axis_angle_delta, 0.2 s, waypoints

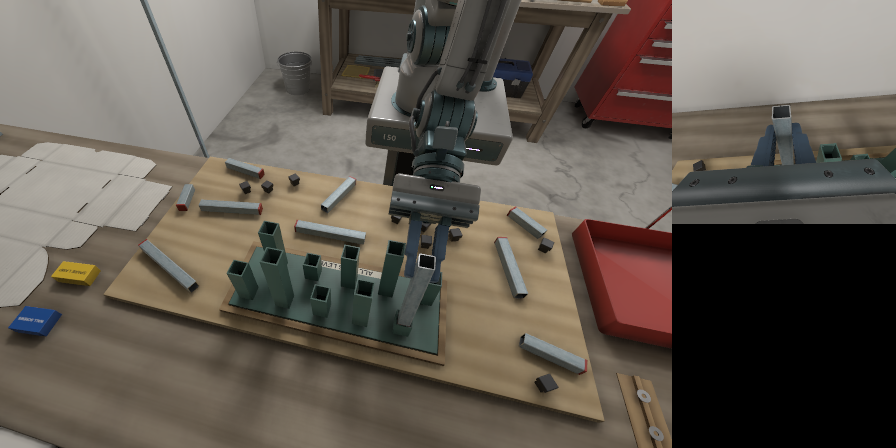R 640 24 201, 90 1 -43, 1 -100 0, 20. Base. Camera 873 -30 559, -61 -16 -77, -24 97 -1

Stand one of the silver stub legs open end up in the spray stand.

position: 0.0 0.0 -1.4; gripper: 0.0
base: 0.0 0.0 0.0
